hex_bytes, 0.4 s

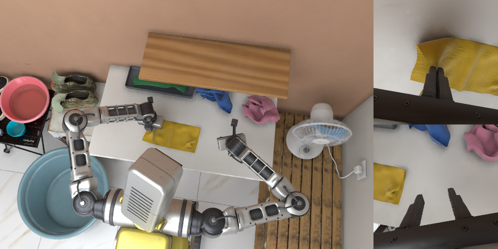R 152 1398 428, -6 90 44, 98 -3 18, 46. L -184 1483 509, 4 100 0, 97 -4 -24, 3. Base. Camera 2320, -2 94 33, 100 2 0

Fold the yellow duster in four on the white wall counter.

80080080080080080093D8087F3849800800800F62800800800
